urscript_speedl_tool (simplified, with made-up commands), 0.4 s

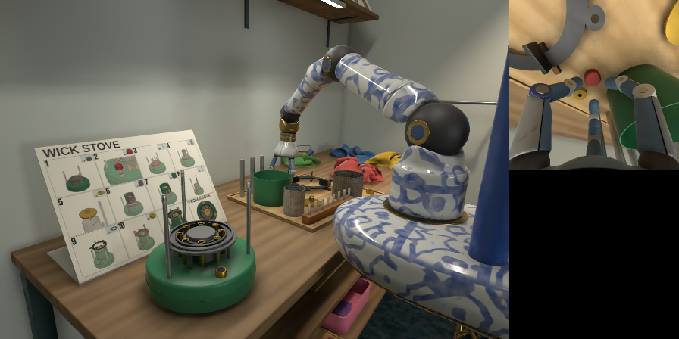R 115 339 1152, -7 99 -8, -55 -11 -83, 39, tips 0 -28 147, 24 14 147, -24 14 147. Base. Camera 394, 0 25 97, 100 -1 0

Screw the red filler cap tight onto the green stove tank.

speedl(in_tool([0.004, -0.007, 0.028, 0.00, 0.00, 0.00]), a=5)
rq_move(203)
set_thumb([0.000, 0.012, 0.000])
set_index([-0.012, -0.007, 0.000])
set_middle([0.012, -0.007, 0.000])
set_base([0.000, 0.000, 0.000])
